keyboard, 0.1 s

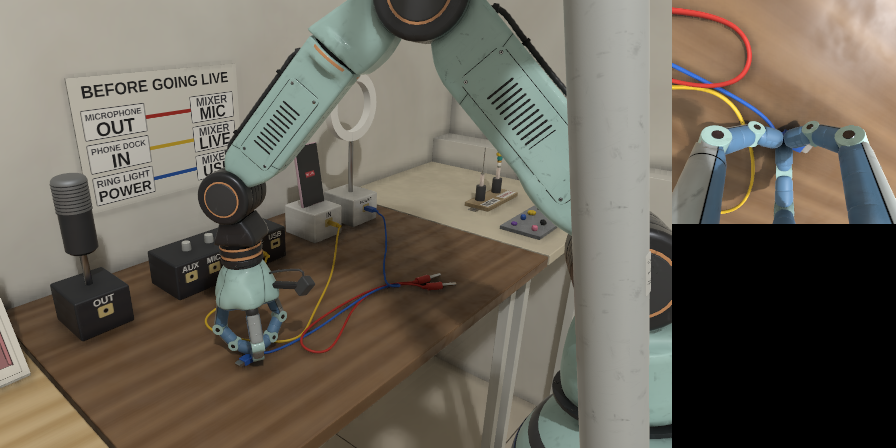R -122 484 673, 8 99 -7, -69 0 -73, 4, tips 0 -10 132, 8 4 132, -9 5 132. Base. Camera 493, 0 38 93, 100 0 0

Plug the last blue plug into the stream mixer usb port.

> a1 w1 i1 j1 z11 index 1 1 0
